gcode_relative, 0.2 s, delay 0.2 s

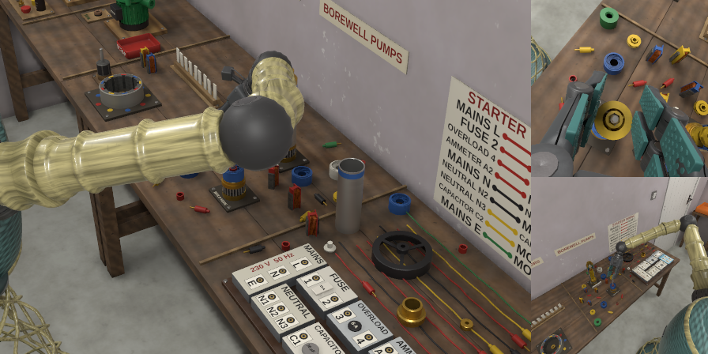R 674 -188 224, -1 61 -79, 100 1 -1, 38. Base. Camera -386 -1409 1248, 56 58 -59, 72 -70 -1

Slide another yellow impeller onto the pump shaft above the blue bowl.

G91 G1 X0.2 Y0.2 Z-19.3 A0.0 B0.0 C0.0 S0.0
